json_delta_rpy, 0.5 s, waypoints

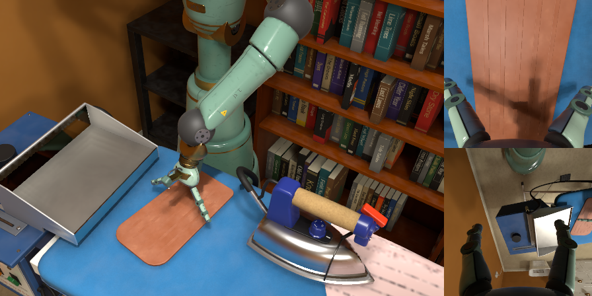R 327 -97 297, 0 0 -100, 0 100 0, 83, tips 0 -50 96, 0 49 97. L 490 280 18, 34 -2 -94, -6 -100 0, 83, tips 0 73 79, 0 -72 81. Camera 899 679 700, -59 -43 -68, -59 81 1

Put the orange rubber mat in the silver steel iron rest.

{"right": {"position": {"x": 0.2, "y": 0.0, "z": -0.1}, "rotation": {"roll": 0.0, "pitch": -0.1, "yaw": 0.0}}, "left": {"position": {"x": -0.3, "y": 0.0, "z": -17.3}, "thumb": {"thumb_x": 0.0, "thumb_y": 0.3, "thumb_z": 0.0}, "index": {"index_x": 0.0, "index_y": -0.8, "index_z": -0.6}}}
